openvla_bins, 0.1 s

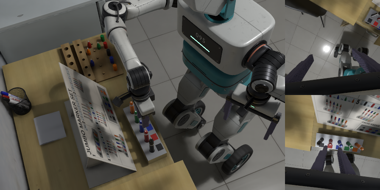R 2 89 1383, 6 55 83, -40 -75 52, 34. L 333 97 1219, 5 54 84, -84 -43 33, 128. Base. Camera 1398, -6 -54 -84

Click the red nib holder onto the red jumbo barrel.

119 116 141 128 129 129 67 128 128 128 128 128 128 255 128 128 128
